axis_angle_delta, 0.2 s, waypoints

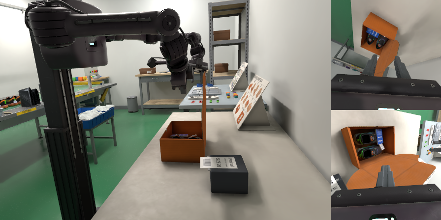R 548 -134 1098, 0 68 -73, -2 73 68, 0. L 562 267 1085, 3 -65 -76, 92 32 -24, 40. Base. Camera 676 -937 1224, -24 94 -23, 97 23 -7

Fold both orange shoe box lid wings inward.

right position: 2.6 -1.4 1.7; rotation: 0.99 0.14 0.07 6.8; gripper: 0.0
left position: 2.6 -3.3 0.4; rotation: -0.43 -0.56 -0.71 9.2
base: 0.0 0.0 0.0
